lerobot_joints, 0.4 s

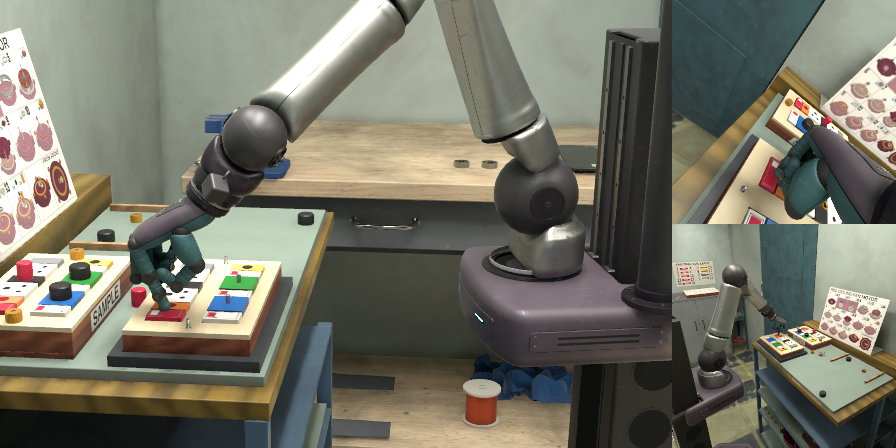R joints 0 25 25 103 -59 34 77, 571 139 73, 2 1 -100, 98 -20 2, 0, tips 21 44 80, 18 42 123, 6 44 74, -10 40 67, -22 39 60. Torso joints 624. Base. Camera 509 1387 547, -12 -95 -29, -99 12 0
{"j1.pos": 0.1, "j2.pos": 24.6, "j3.pos": 25.2, "j4.pos": 102.9, "j5.pos": -58.8, "j6.pos": 33.9, "j7.pos": 76.8, "grip.pos": 0, "thumb_x.pos": 21.4, "thumb_y.pos": 43.8, "thumb_z.pos": 80.3, "index_x.pos": 18.1, "index_y.pos": 42.4, "index_z.pos": 122.6, "middle_x.pos": 6.0, "middle_y.pos": 43.7, "middle_z.pos": 74.2, "ring_x.pos": -10.2, "ring_y.pos": 40.0, "ring_z.pos": 66.6, "little_x.pos": -22.4, "little_y.pos": 38.6, "little_z.pos": 59.9, "t1.pos": 623.8, "forward.pos": 0.0, "left.pos": 0.0, "turn_left.pos": 0.0}

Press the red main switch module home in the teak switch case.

{"j1.pos": 0.5, "j2.pos": 23.3, "j3.pos": 26.5, "j4.pos": 102.4, "j5.pos": -55.6, "j6.pos": 36.3, "j7.pos": 73.6, "grip.pos": 0, "thumb_x.pos": 21.8, "thumb_y.pos": 44.5, "thumb_z.pos": 80.3, "index_x.pos": 15.7, "index_y.pos": 57.0, "index_z.pos": 126.5, "middle_x.pos": 5.9, "middle_y.pos": 43.4, "middle_z.pos": 74.8, "ring_x.pos": -10.3, "ring_y.pos": 40.0, "ring_z.pos": 66.5, "little_x.pos": -22.3, "little_y.pos": 38.8, "little_z.pos": 60.2, "t1.pos": 623.3, "forward.pos": -0.1, "left.pos": 0.0, "turn_left.pos": 0.0}
